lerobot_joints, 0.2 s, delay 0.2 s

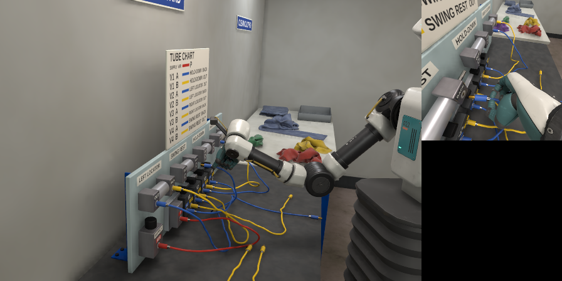R joints 36 6 81 -32 -101 114, 564 -391 1034, 52 -8 -85, -42 -89 -17, 0, tips 17 35 106, 19 51 108, 6 45 62, -10 43 55, -22 42 51. Torso joints 425. Base. Camera 678 932 1510, -7 -96 -26, -100 6 3
{"j1.pos": 36.0, "j2.pos": 5.9, "j3.pos": 80.9, "j4.pos": -32.4, "j5.pos": -101.2, "j6.pos": 114.4, "grip.pos": 0, "thumb_x.pos": 16.6, "thumb_y.pos": 35.5, "thumb_z.pos": 105.8, "index_x.pos": 19.1, "index_y.pos": 50.7, "index_z.pos": 108.4, "middle_x.pos": 6.4, "middle_y.pos": 44.8, "middle_z.pos": 62.4, "ring_x.pos": -9.9, "ring_y.pos": 43.5, "ring_z.pos": 55.2, "little_x.pos": -22.3, "little_y.pos": 42.1, "little_z.pos": 50.6, "t1.pos": 424.7, "forward.pos": 0.0, "left.pos": 0.0, "turn_left.pos": 0.0}

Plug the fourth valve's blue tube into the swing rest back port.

{"j1.pos": 36.9, "j2.pos": 6.6, "j3.pos": 78.3, "j4.pos": -31.6, "j5.pos": -99.6, "j6.pos": 115.1, "grip.pos": 0, "thumb_x.pos": 18.7, "thumb_y.pos": 48.0, "thumb_z.pos": 99.5, "index_x.pos": 22.3, "index_y.pos": 37.7, "index_z.pos": 99.0, "middle_x.pos": 6.4, "middle_y.pos": 44.7, "middle_z.pos": 62.7, "ring_x.pos": -10.2, "ring_y.pos": 42.9, "ring_z.pos": 55.7, "little_x.pos": -22.1, "little_y.pos": 41.6, "little_z.pos": 51.2, "t1.pos": 424.7, "forward.pos": -0.1, "left.pos": 0.1, "turn_left.pos": 0.0}
